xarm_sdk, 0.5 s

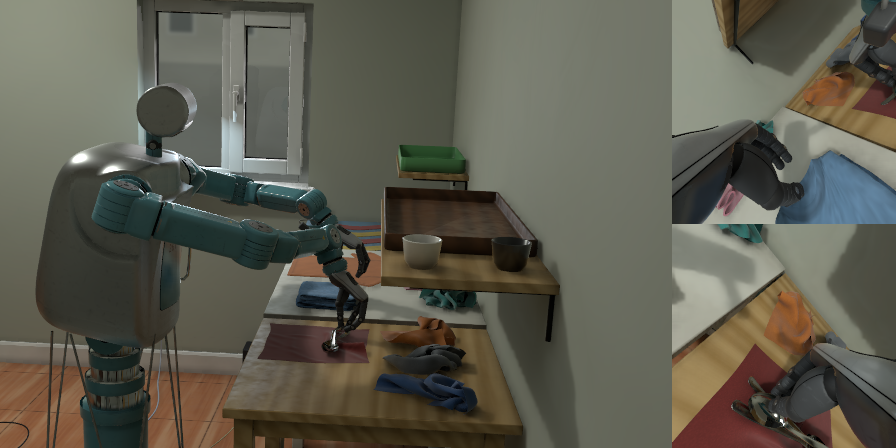R 575 59 33, -20 -12 -97, 96 -21 -18, 1, tips 15 36 125, 21 50 126, 4 54 126. L 576 311 102, 10 -2 -99, -97 22 -11, 31, tips 15 -23 124, 21 -70 126, 4 -70 126. Base. Camera 613 -1930 710, -4 98 -21, 100 4 4
right.set_servo_cartesian([574.6, 58.8, 32.7, -169.7, 8.9, 79.4])
right.set_gripper_position(13)
right.move_thumb(14.8, 35.7, 125.0)
right.move_index(20.6, 50.4, 125.6)
right.move_middle(4.3, 53.9, 125.9)
left.set_servo_cartesian([575.8, 311.0, 102.4, -173.9, 0.0, -102.8])
left.set_gripper_position(277)
left.move_thumb(15.4, -23.5, 124.3)
left.move_index(21.1, -69.8, 125.7)
left.move_middle(4.2, -69.8, 125.5)
base.move(0.0, 0.0, 0.0)

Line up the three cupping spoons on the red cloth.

right.set_servo_cartesian([574.6, 58.8, 32.8, -169.7, 8.9, 79.4])
right.set_gripper_position(195)
right.move_thumb(15.4, 27.9, 124.2)
right.move_index(21.1, 65.1, 125.1)
right.move_middle(4.3, 65.3, 124.9)
left.set_gripper_position(280)
left.move_thumb(14.7, -23.4, 125.0)
left.move_index(21.1, -69.8, 125.6)
left.move_middle(4.3, -70.4, 125.5)
base.move(0.0, -0.3, 0.0)
